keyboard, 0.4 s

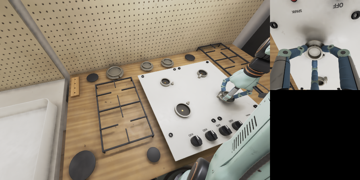R 466 453 317, 5 100 0, -94 5 33, 46, tips 0 -32 147, 26 15 145, -28 15 146. Base. Head -17 53. Camera 1349, 0 79 61, 100 0 0

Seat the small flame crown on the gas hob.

> a4 r13 w5 z62 thumb 0 -29 0 index 27 15 2 middle -27 16 0
